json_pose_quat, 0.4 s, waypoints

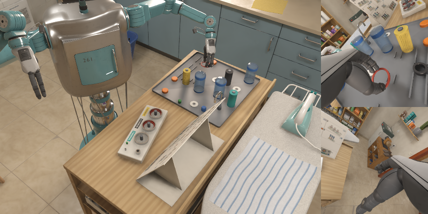R 442 -273 443, 0 0 -100, 100 0 0, 96, tips 15 -12 123, 21 106 124, 4 106 125. L 190 610 73, 2 -13 -99, -97 24 -5, 39, tips 15 -21 125, 24 -73 125, 6 -76 126. Base. Camera 1342 -221 1142, -63 29 -72, 43 90 0
{"right": {"position": [0.442, -0.273, 0.443], "rotation": [0.000, 0.706, 0.708, 0.001], "gripper": 0.096, "thumb": [0.015, -0.012, 0.123], "index": [0.021, 0.106, 0.124], "middle": [0.004, 0.106, 0.125]}, "left": {"position": [0.190, 0.610, 0.073], "rotation": [0.033, 0.613, -0.787, 0.060], "gripper": 0.039, "thumb": [0.015, -0.021, 0.125], "index": [0.024, -0.073, 0.125], "middle": [0.006, -0.076, 0.126]}, "base": [0.000, 0.000, 0.000]}

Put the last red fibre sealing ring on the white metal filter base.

{"left": {"position": [0.225, 0.551, 0.145], "rotation": [0.025, 0.607, -0.792, 0.053], "gripper": 0.024, "thumb": [0.016, -0.033, 0.123], "index": [0.023, -0.069, 0.125], "middle": [0.007, -0.069, 0.124]}}
